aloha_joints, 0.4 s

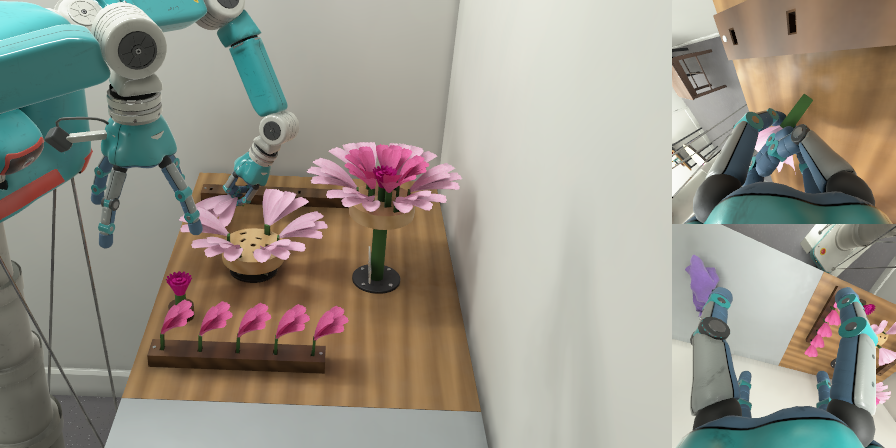R joints 105 44 -77 74 -71 99 143, 512 -152 447, 0 0 -100, 0 100 0, 126, tips 0 -73 123, 72 0 123, 0 72 123, -72 0 123. L joints 55 86 -108 93 114 -59 -116, 209 517 47, -46 -19 -87, 37 85 -38, 0, tips 0 -23 79, 5 0 121, 0 6 96, -4 0 121. Torso joints 549. Base. Camera 1065 -817 946, -35 78 -52, 90 43 4
[0.952, 1.495, -1.882, 1.622, 1.992, -1.027, -2.030, 0.00, 0.000, -0.023, 0.079, 0.005, 0.000, 0.121, 0.000, 0.006, 0.096, -0.004, 0.000, 0.121, 1.839, 0.773, -1.337, 1.288, -1.236, 1.737, 2.499, 1.00, 0.000, -0.073, 0.123, 0.072, 0.000, 0.123, 0.000, 0.072, 0.123, -0.072, 0.000, 0.123, 0.549, 0.000, 0.000, 0.000]

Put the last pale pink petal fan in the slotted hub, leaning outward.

[0.919, 1.482, -1.879, 1.608, 1.988, -0.975, -2.024, 0.00, 0.000, -0.024, 0.085, -0.001, 0.000, 0.118, 0.000, 0.013, 0.084, 0.002, 0.000, 0.117, 1.839, 0.773, -1.337, 1.288, -1.236, 1.736, 2.499, 1.00, 0.000, -0.073, 0.123, 0.072, 0.000, 0.123, 0.000, 0.072, 0.123, -0.072, 0.000, 0.123, 0.549, 0.000, 0.000, 0.000]
